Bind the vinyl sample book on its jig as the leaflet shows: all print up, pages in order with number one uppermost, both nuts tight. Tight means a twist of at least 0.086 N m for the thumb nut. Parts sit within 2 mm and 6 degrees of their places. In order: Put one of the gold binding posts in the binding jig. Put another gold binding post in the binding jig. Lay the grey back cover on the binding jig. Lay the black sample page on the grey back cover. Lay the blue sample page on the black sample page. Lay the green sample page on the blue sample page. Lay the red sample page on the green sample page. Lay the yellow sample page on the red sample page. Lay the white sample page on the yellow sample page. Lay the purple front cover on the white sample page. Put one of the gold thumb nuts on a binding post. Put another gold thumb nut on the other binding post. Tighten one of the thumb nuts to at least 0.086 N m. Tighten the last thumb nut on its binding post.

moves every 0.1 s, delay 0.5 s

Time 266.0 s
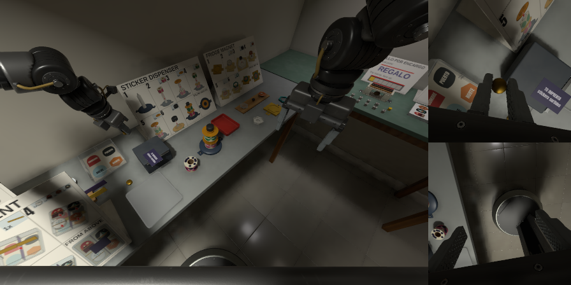C550 R555581320500600500577500436100e612497297 L416614358507596525590504457021e371527299 E500550

L528465467493506502500e524459493
L528465467493505502500e522464492
L528465468494505502500e522469493
L525469470494505502500e520474494
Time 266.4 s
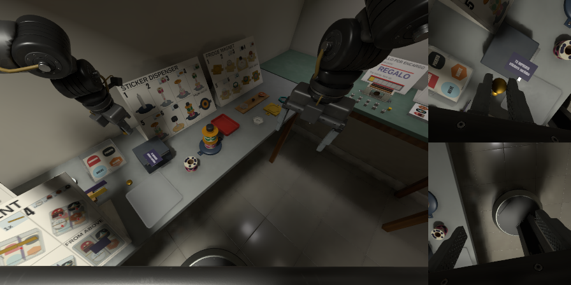C550 R555581320500600500577500436100e612497297 L428599345505598518586505450021e376516299 E500550

L522473473494505502500e520474491
L516488481494504501500e517481494
L509502489495503501500e511491499
L504505496
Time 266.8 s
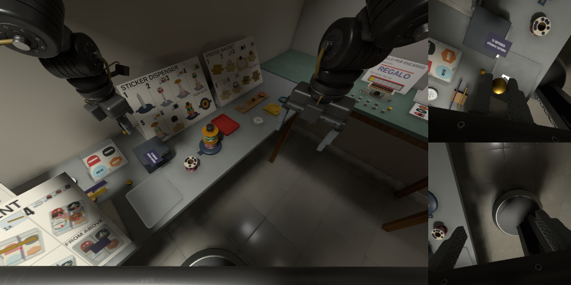C550 R555581320499600500577500436100e612497297 L440584331502600509582504443021e386499296 E500550

L500502499499501500500
L499500500
hold
hold
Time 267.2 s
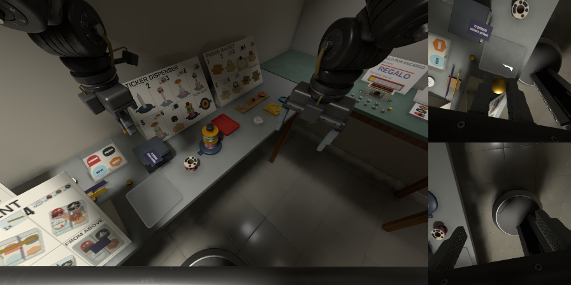C550 R555581320499600500577500436100e612497297 L448576321500600501578501437021e393492294 E500550

hold
B500500502
B500500508
L500500500 B500500518
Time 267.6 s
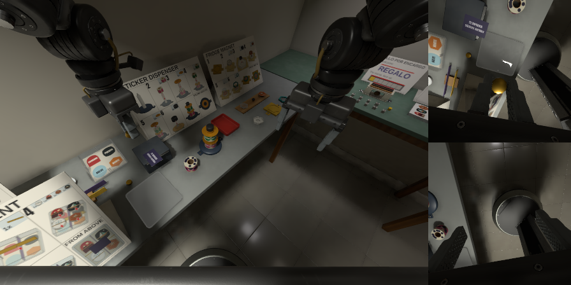C550 R555581320500600500577500436100e612497296 L448577320500600500577500436021e393492293 E500550

B500500529
L498500499 B499500538
R498500500 B499500545
B500500554
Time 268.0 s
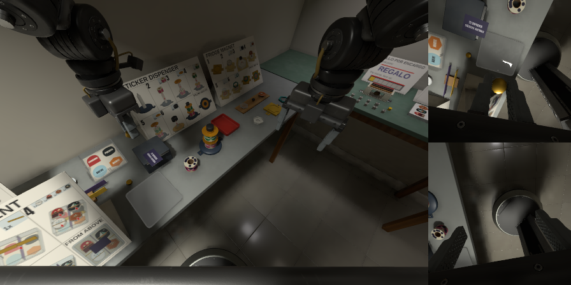C550 R555581320499600500577500436100e611497297 L448577320499600500577500436021e393492293 E500550

R499499500 B500500560
L499500500 B499500565
R499500500 B499500571
B499500575
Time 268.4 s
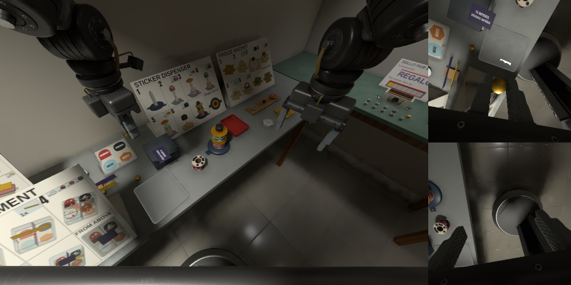C550 R555581320499600500577500436100e610497299 L448577320499600500577500436021e391492291 E500550

B499500579
B499500579
B499500581
B499500578
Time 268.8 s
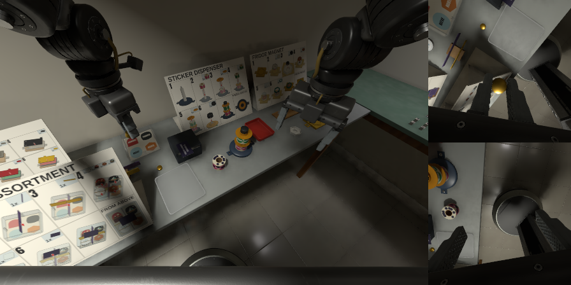C550 R555581320499600500577500436100e609497300 L448577320499600500577500436021e391492290 E500550

B499500576
B499501573
B499501571
B498501564
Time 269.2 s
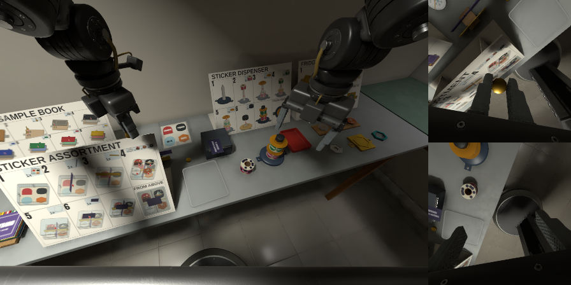C550 R555581320499600500577500436100e609497300 L448577320500600500577500436021e391492290 E500550

B498501556
B499501551
B499501543
R501500500 B499501533
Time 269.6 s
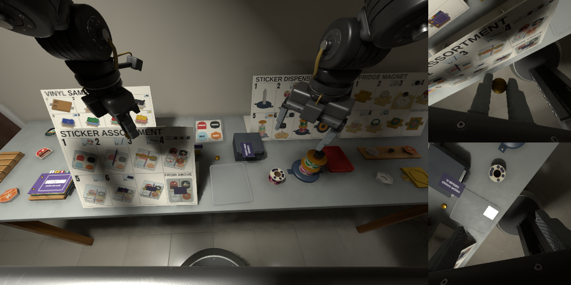C550 R555581320499600500577500436100e609497300 L448577320500600500577500436021e391492291 E500550

B500501524
L502500500 B500501515
R502500500
hold
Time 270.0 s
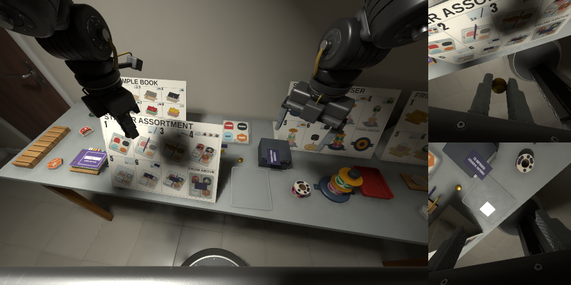C550 R555581320500600500577500436100e610497298 L448577320500600500577500436021e392492292 E500550

L501499500
hold
hold
R499501501500502500460 B500500500
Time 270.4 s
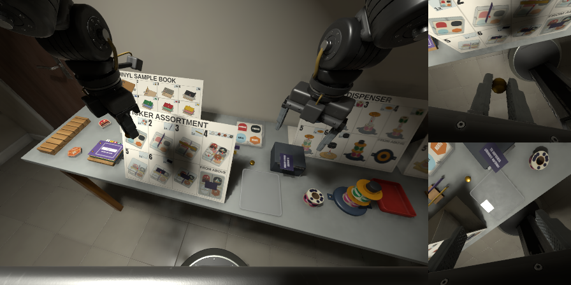C550 R555581320500600500577500436100e612497297 L448577320500600500577500436021e394492294 E500550

R499506503500510500460
R498513506500521500460
R495524512500533500460
R492533518500541500460
